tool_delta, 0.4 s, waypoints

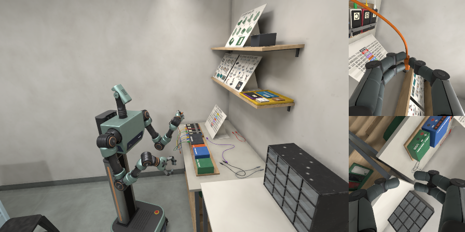R -61 780 1054, 70 60 39, 26 -71 65, 24, tips 0 -21 130, 12 20 131, -12 20 131. L 16 610 1649, 20 8 98, -42 -89 16, 3, tips 0 11 145, 12 -9 146, -12 -9 147. Base. Camera 1800, -3 35 93, 100 8 0

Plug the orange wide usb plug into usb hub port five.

R500500500500500500501t500500500i500500500m500499500 L559348506506505554497t500486493i500510496m500511495 B500500500
